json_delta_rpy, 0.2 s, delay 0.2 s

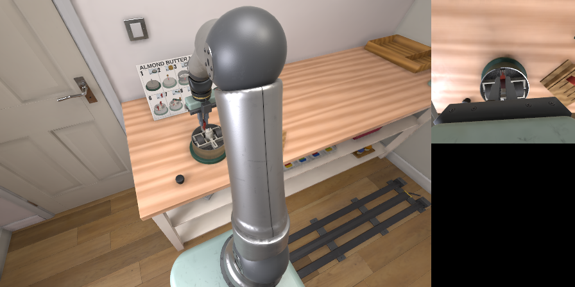R 514 -50 113, -1 0 -100, 8 -100 0, 9. Camera 3 120 628, 58 -25 -77, -40 -92 0

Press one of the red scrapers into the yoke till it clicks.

{"arm": {"position": {"x": 0.1, "y": 0.0, "z": -7.7}, "grip": 0.00}}
